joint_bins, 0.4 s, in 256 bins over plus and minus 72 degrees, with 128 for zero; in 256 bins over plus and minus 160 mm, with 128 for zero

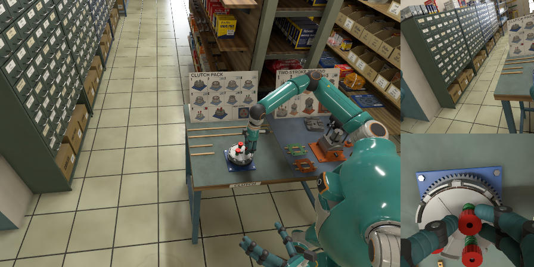R joints 109 61 -101 98 106 -71 -64, 487 -193 109, 1 0 -100, -46 89 0, 17, tips 0 -17 145, 12 16 146, -12 18 147. L joints -6 52 53 137 -77 53 -124, 360 335 337, 81 -58 -7, -56 -75 -36, 126, tips 0 75 145, 12 -74 147, -12 -74 147. Torso joints 477. Base. Camera 445 679 1011, 23 -68 -70, -93 -36 4

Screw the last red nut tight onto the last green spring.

135 127 118 130 132 134 210 3 128 128 128 128 128 128 128 126 128 128 128 128 128 128 128 128 255 128 128 128 128 128 128 128 128 128 128 128 128 128
